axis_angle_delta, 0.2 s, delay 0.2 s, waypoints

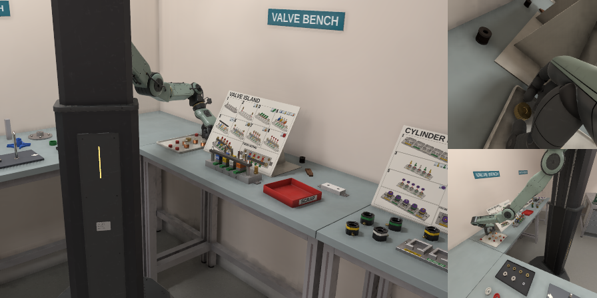R 439 -493 7, 0 0 -100, -87 -49 0, 20, tips 22 29 129, 23 84 130, 8 52 90, -13 48 80. Base. Camera -1638 -74 666, 93 -21 -31, -22 -98 3

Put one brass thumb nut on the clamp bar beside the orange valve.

position: 0.0 0.0 0.1; rotation: -0.47 0.69 0.55 0.4; gripper: 1.8; thumb: 0.0 0.2 0.0; index: 0.0 -0.2 0.0; middle: 0.0 0.0 0.0; ring: 0.0 0.1 0.0
base: 0.0 0.0 -0.1
